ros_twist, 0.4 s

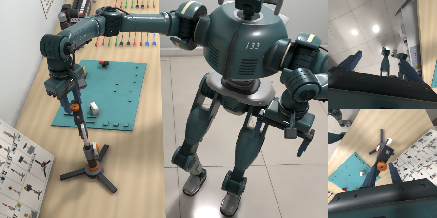R 580 -322 361, 0 1 -100, 100 3 0, 35. L 387 253 353, 0 0 -100, 0 -100 0, 110. Base. Camera 1003 269 1025, -59 -37 -71, -53 85 0

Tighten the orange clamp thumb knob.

right_twist: {linear: {x: 0.000, y: 0.000, z: 0.000}, angular: {x: -0.01, y: -0.01, z: 1.99}}
right_gripper: {position: 0.035}
left_twist: {linear: {x: 0.000, y: 0.000, z: 0.000}, angular: {x: 0.00, y: 0.00, z: 0.00}}
left_gripper: {position: 0.110}
cmd_vel: {linear: {x: 0.000, y: 0.000}, angular: {z: 0.000}}
